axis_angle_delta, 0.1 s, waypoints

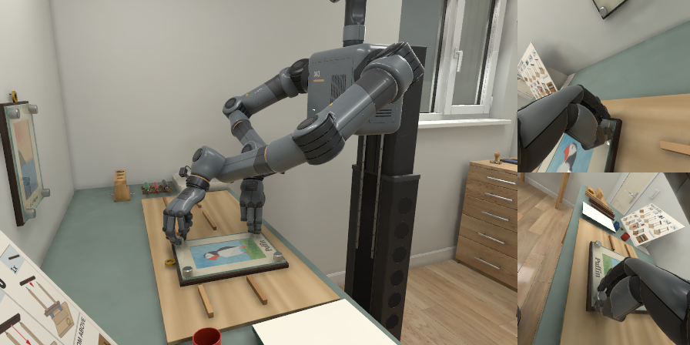R 383 40 43, 1 2 -100, 49 87 3, 14, tips 17 31 123, 25 62 124, 6 60 124, -13 40 60. L 601 25 44, 2 2 -100, -80 -60 -3, 13, tips 16 -31 123, 25 -61 125, 6 -61 124, -13 -40 59. Base. Camera 735 886 425, -38 -89 -23, -92 39 0

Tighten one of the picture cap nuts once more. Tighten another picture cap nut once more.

right position: 0.0 0.0 0.1; rotation: 0.00 -0.01 -1.00 1.2; gripper: 0.0; thumb: 0.4 3.1 -1.3; index: -0.1 -1.5 -0.5; middle: 0.0 -1.5 -0.7; ring: 0.0 0.1 -0.2
left position: 0.0 0.0 0.0; rotation: 0.00 0.01 -1.00 1.7; gripper: 0.1; thumb: 0.4 -3.0 -1.2; index: -0.1 1.8 -0.7; middle: 0.0 1.6 -0.8; ring: 0.0 0.0 -0.1
base: 0.0 0.0 0.0
